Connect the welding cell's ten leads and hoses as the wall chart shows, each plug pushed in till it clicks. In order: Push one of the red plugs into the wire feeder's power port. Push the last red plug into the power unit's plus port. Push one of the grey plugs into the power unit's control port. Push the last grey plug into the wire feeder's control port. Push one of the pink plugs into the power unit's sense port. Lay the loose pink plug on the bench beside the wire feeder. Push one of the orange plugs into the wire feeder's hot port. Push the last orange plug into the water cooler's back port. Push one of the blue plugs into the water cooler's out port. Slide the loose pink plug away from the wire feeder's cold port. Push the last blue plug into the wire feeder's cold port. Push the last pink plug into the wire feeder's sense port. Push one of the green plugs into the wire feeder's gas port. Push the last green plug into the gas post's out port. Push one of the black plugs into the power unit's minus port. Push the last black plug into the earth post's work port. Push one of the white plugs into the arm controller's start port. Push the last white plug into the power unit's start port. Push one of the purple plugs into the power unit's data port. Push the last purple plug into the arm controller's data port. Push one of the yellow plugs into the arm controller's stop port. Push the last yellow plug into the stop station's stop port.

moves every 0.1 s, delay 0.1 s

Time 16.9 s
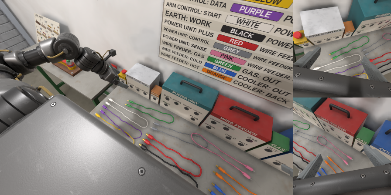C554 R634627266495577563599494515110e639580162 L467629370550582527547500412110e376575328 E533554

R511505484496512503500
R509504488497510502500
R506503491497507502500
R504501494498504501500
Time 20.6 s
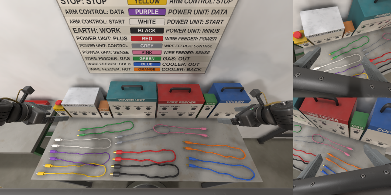C551 R593634328471582549586500552110e654581248 L396630328527582550588500452110e343576244 E500551

R445520492500489500500e479537526
R445520491500489500460e478532527
R446521491500488500460e479527526
R446521490500488501460e476526524
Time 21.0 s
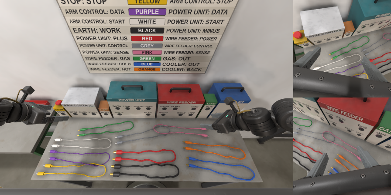C551 R570643324463581545577500564070e646597257 L396630328527582550588500452110e343576243 E500551

R447520490500488501468e472529522
R446521490500488501500e468532520
R446521491501487501500e468526521
R446521491501487500500e467525520
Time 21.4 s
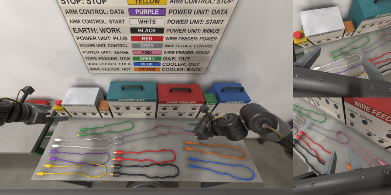C551 R545652320454581537562500578031e631612269 L396630328527582550588500452110e343576243 E500551

R447521490500488500500
R446521490500488501500
R447521490500487501500
R447522490500487501500
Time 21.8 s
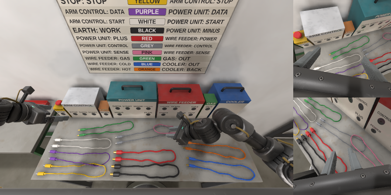C551 R526660316448580529549500587031e619620274 L396630328527582550588500452110e343576243 E500551

R448521490500487501500
R448521490501488501500
R448521490501488501500
R447523490500488500500
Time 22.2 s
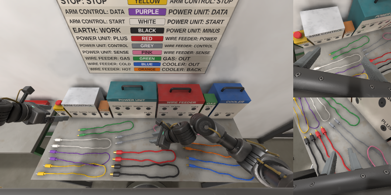C551 R503669312443579520533500595031e601630276 L396630328527582550588500452110e343576243 E500551

R448522490500488500500
R448522490500489501500
R449523491500489501500
R450524491500489501500
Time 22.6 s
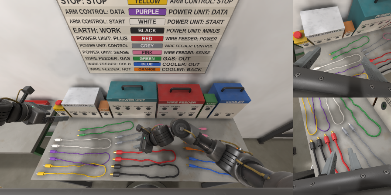C551 R482679308440579509516501599031e583635277 L397630328527582550588500452110e343576243 E500551

R456521492501491501500
R464518493501493501500
R474516495500495500500
R482514497500496500500
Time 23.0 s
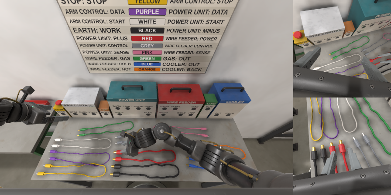C551 R463688305438579501502500600031e565636279 L397630328527582550588500452110e343576243 E500551

R491508499
R497503499
hold
hold
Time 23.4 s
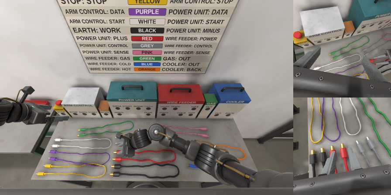C551 R460691304438579500500500600031e562636279 L397630328527582550588500452110e343576243 E500551

hold
hold
R496513502500500500503
R492526503
R494528501
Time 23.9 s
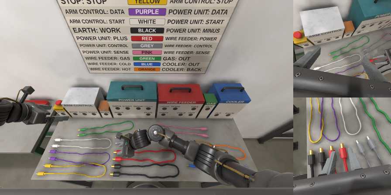C551 R459694305438579500500500600033e561636279 L396630328527582550588500452110e343576243 E500551

R498521500
R500515500
R500511500
R501507500
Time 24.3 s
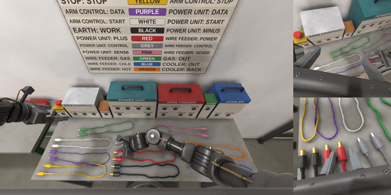C551 R458703305438579500500500600034e558637278 L397630328527582550588500452110e343576243 E500551

R500504500
hold
R500500500
hold
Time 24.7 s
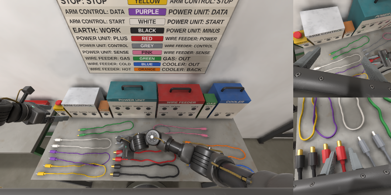C551 R458704305438579500500500600034e557637278 L397630328527582550588500452110e343576243 E500551

R501500500500499500466
hold
R500499500500500500500
hold
